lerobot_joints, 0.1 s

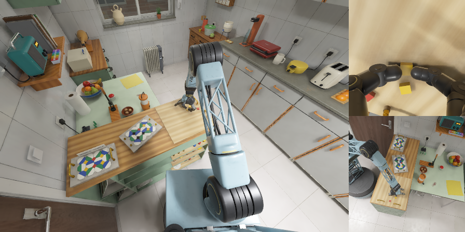R joints -9 55 -8 92 12 34 -56, 784 47 22, 1 0 -100, 62 78 1, 13, tips 0 -20 158, 30 117 163, 0 16 161, -30 116 164. Torso joints 623. Base. Camera 15 200 908, 62 -3 -79, -4 -100 0
{"j1.pos": -8.9, "j2.pos": 54.7, "j3.pos": -7.7, "j4.pos": 91.8, "j5.pos": 11.6, "j6.pos": 33.8, "j7.pos": -56.5, "grip.pos": 9, "thumb_x.pos": 0.0, "thumb_y.pos": -20.1, "thumb_z.pos": 158.3, "index_x.pos": 30.3, "index_y.pos": 117.1, "index_z.pos": 162.9, "middle_x.pos": 0.0, "middle_y.pos": 16.4, "middle_z.pos": 160.7, "ring_x.pos": -30.3, "ring_y.pos": 116.0, "ring_z.pos": 163.9, "t1.pos": 623.2, "forward.pos": 0.0, "left.pos": 0.0, "turn_left.pos": 0.0}

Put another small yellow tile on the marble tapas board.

{"j1.pos": -9.0, "j2.pos": 54.3, "j3.pos": -7.7, "j4.pos": 92.1, "j5.pos": 11.6, "j6.pos": 33.9, "j7.pos": -56.5, "grip.pos": 0, "thumb_x.pos": 0.0, "thumb_y.pos": -17.8, "thumb_z.pos": 157.4, "index_x.pos": 30.3, "index_y.pos": 113.4, "index_z.pos": 165.9, "middle_x.pos": 0.0, "middle_y.pos": 12.9, "middle_z.pos": 159.4, "ring_x.pos": -30.3, "ring_y.pos": 113.2, "ring_z.pos": 165.4, "t1.pos": 623.2, "forward.pos": 0.1, "left.pos": 0.0, "turn_left.pos": 0.0}
